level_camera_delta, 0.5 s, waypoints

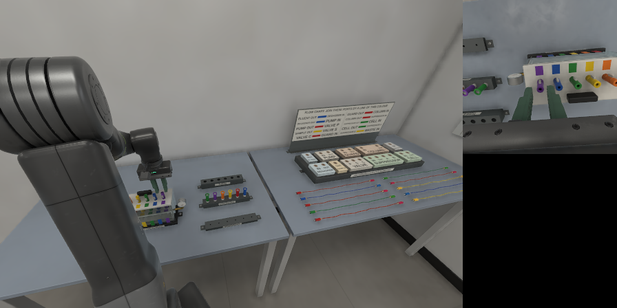R -279 506 497, 0 100 0, -98 0 -21, 22. Base. Camera 691, 0 56 83, 100 0 0

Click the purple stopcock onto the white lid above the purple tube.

R499497500500500500478
